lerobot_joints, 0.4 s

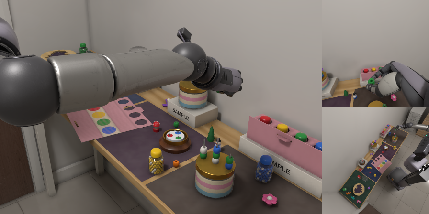R joints 152 72 26 109 103 26 -118, 547 -225 278, 23 68 -70, 95 -32 0, 5, tips 13 26 104, 13 50 105, 6 37 52, -8 36 47. Torso joints 799. Base. Camera 157 -847 609, 32 82 -47, 93 -36 1
{"j1.pos": 152.4, "j2.pos": 72.0, "j3.pos": 25.7, "j4.pos": 108.7, "j5.pos": 102.7, "j6.pos": 26.1, "j7.pos": -118.4, "grip.pos": 6, "thumb_x.pos": 12.6, "thumb_y.pos": 26.3, "thumb_z.pos": 104.3, "index_x.pos": 13.0, "index_y.pos": 50.5, "index_z.pos": 105.1, "middle_x.pos": 5.7, "middle_y.pos": 37.4, "middle_z.pos": 52.3, "ring_x.pos": -8.3, "ring_y.pos": 35.8, "ring_z.pos": 47.2, "t1.pos": 798.7, "forward.pos": 0.0, "left.pos": 0.0, "turn_left.pos": 0.0}

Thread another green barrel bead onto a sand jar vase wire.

{"j1.pos": 146.2, "j2.pos": 77.5, "j3.pos": 38.4, "j4.pos": 110.9, "j5.pos": 92.5, "j6.pos": 34.4, "j7.pos": -109.9, "grip.pos": 0, "thumb_x.pos": 13.8, "thumb_y.pos": 41.1, "thumb_z.pos": 99.4, "index_x.pos": 15.0, "index_y.pos": 37.5, "index_z.pos": 101.1, "middle_x.pos": 5.7, "middle_y.pos": 37.4, "middle_z.pos": 53.0, "ring_x.pos": -8.3, "ring_y.pos": 35.9, "ring_z.pos": 47.1, "t1.pos": 799.1, "forward.pos": -0.1, "left.pos": 0.0, "turn_left.pos": 0.0}
